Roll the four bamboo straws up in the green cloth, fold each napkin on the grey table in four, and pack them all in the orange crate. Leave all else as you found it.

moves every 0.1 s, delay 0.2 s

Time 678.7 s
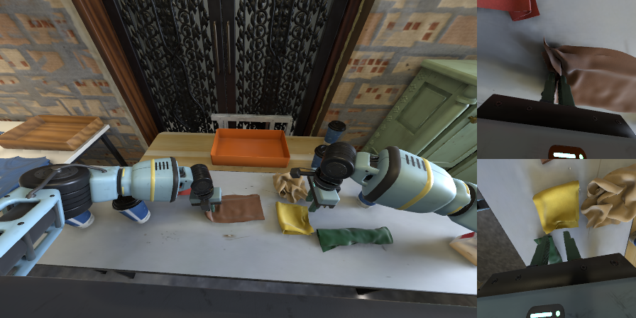C546 R562628315500600500506500600028e623569269 L472659330504600500600496506008e407574297 E503545

L504484500
L505485500e502490504
L505487501
L503492501
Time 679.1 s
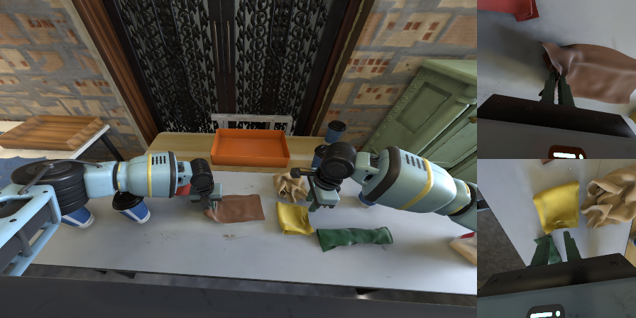C546 R562628315500600500506500600028e623569269 L473652329504600500600496506008e406571297 E503545

hold
hold
L500500500
hold
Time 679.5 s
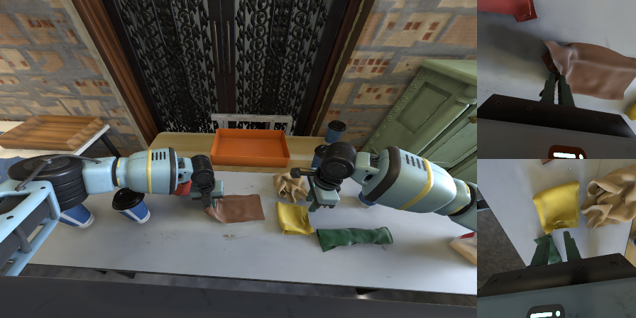C546 R562628315500600500506500600028e623569269 L474649330504600499600496505008e407569298 E503545

hold
hold
R503500499 L506491500500500501500
R505500498 L512482501500500502500
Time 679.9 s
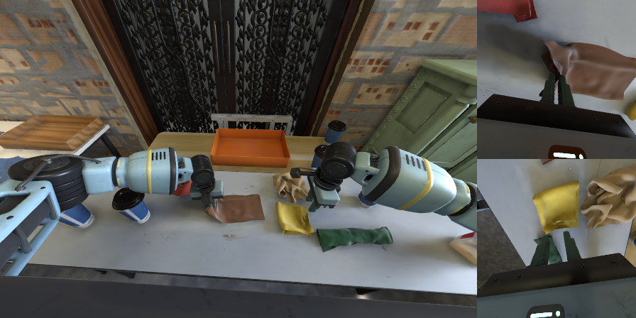C546 R562628315500600500506500600028e623569269 L474649330504600499600496506008e407569298 E503545

R506500497 L515478502500500503500
R507501496 L516479501500500503500
R509500496 L524480502500500505500
R511500495 L534482503500500508500
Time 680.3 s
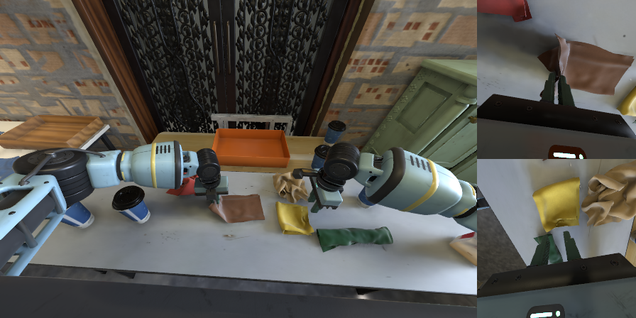C546 R563628315500600500506500600028e624569268 L479643330501600499600499505008e410566300 E503545

R513500494 L541488503499500509500e552492512
R513500494 L543496503499500509500e557495508
R512500494 L541505503500500508500e558502503
R512500494 L537512503500500508500
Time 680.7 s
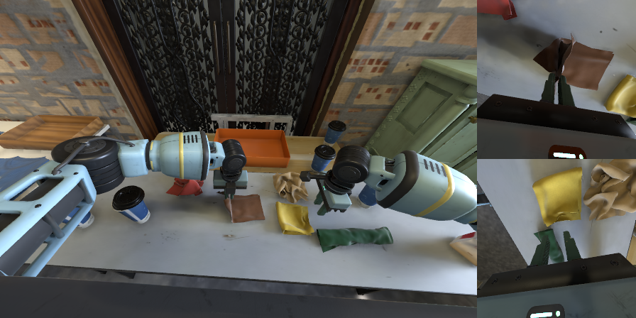C546 R568628312500600500507500600028e628568264 L494635331490599499599510505008e426562305 E503545

R513500494 L532519502500500508500
R513500495 L528522503500501507500
R513500494 L521523502500501506500
R511500494 L515521501500500505500
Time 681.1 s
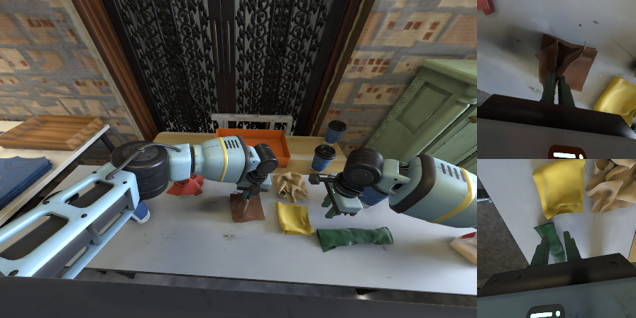C546 R574627309500600500507500600028e631566259 L510641331478598498597522505008e451565303 E503545

R507500496 L508513501501500503500
hold
hold
hold
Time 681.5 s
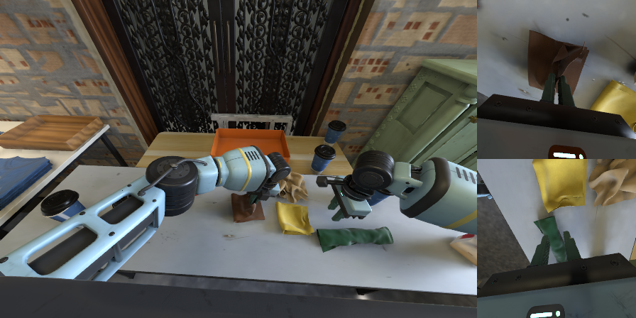C546 R578627307500600500506500600028e634565255 L515648332472596498596528505008e466571298 E503545

hold
hold
L505509500500500498500
L509517500500500496500
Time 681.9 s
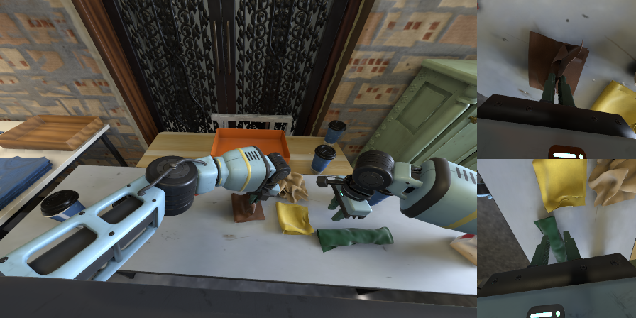C546 R578627307500600500506500600028e634565255 L515648332472596498596528505008e466571298 E503545

L508519499500500495500
L505515501501500495500
L502509500
L500503500500500499500
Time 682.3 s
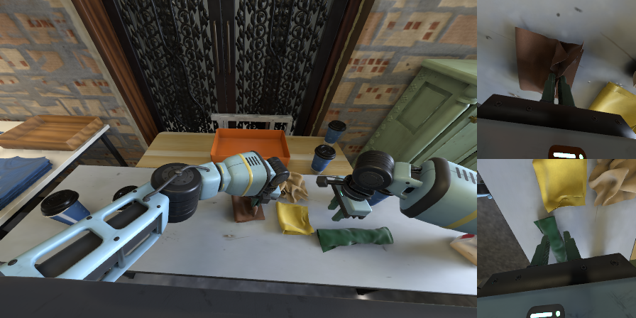C546 R578627307500600500506500600028e634565255 L518653332476597498597524505008e468574296 E503545

L500500500
hold
hold
hold
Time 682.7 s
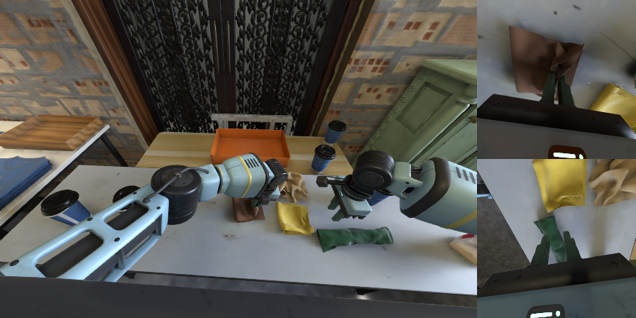C546 R578627307500600500506500600028e634565255 L518656332479598498598521505008e468576296 E503545

hold
hold
L500499501
hold
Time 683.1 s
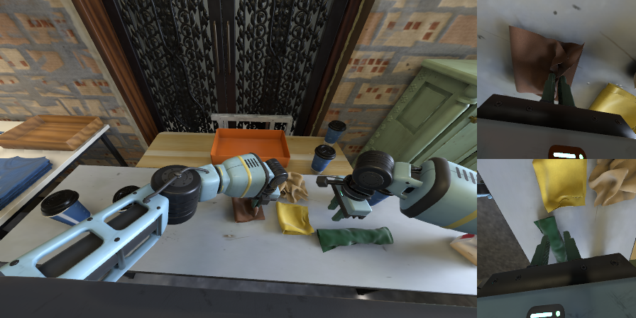C546 R578627307500600500506500600028e634565255 L519655332479598498598521505008e468576296 E503545

L500500500
hold
hold
L503500500500500497508
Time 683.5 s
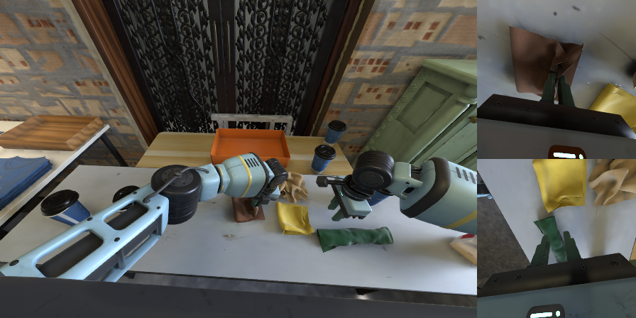C546 R578627307500600500506500600028e634565255 L519655332479598498598521505008e468576296 E503545

L506500500500500494524
L507499501501500493500
L506499500501500493500
L504499500e495497503
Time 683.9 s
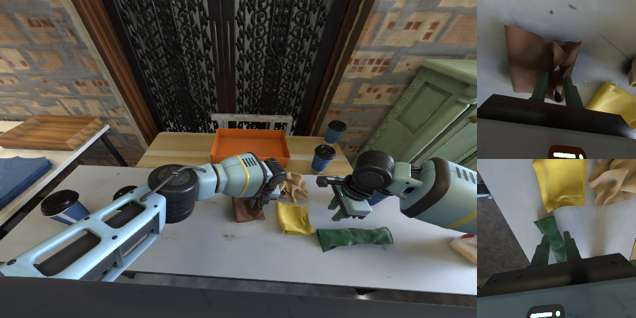C546 R578627307500600500506500600028e634565255 L520655332485599499599516505032e466576296 E503545

L502500500
hold
hold
L506498500500500496500
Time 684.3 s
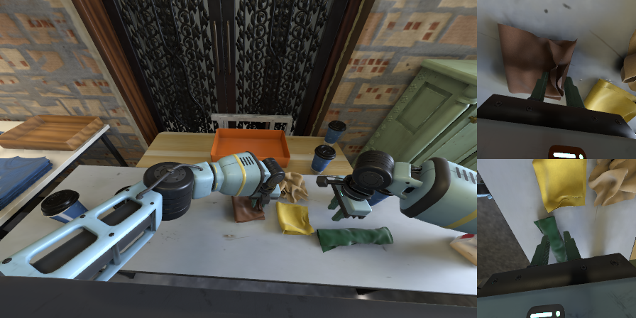C546 R578627307500600500506500600028e634565255 L522655333489599499599511505032e464575297 E503545

L513496500500500492500
L516494500500500491500
L516491500500500491500
L512483501501500494500
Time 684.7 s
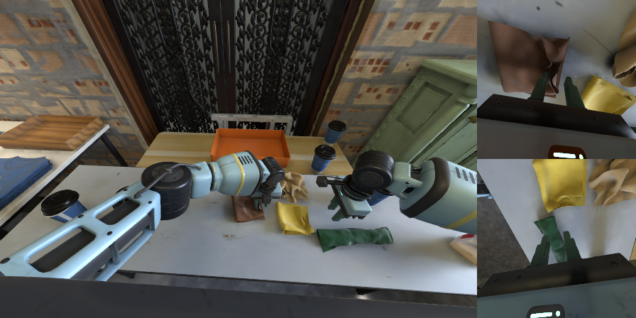C546 R578627307500600500506500600028e634565255 L525654332497600499600503505032e463575298 E503545

L506474500
L493469498e483481510
L481469495e471480513
L475469493e466481512
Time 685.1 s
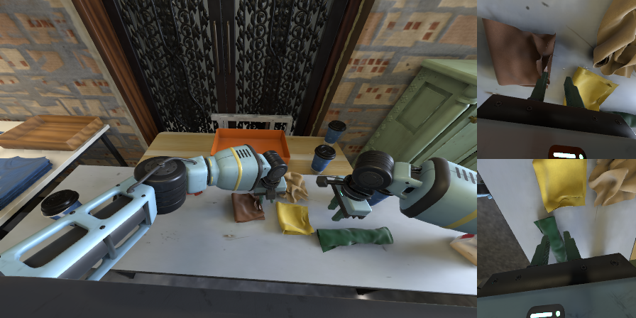C546 R578627307500600500506500600028e634565255 L529645332504600500600496505032e460572299 E503545

L476472492e469484509
L486481496
hold
hold
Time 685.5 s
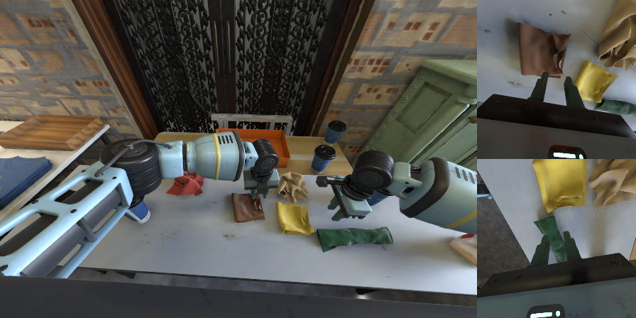C546 R578628308500600500506500600028e634565255 L520633330504600501600496505032e447564304 E503545

hold
hold
hold
B500501500
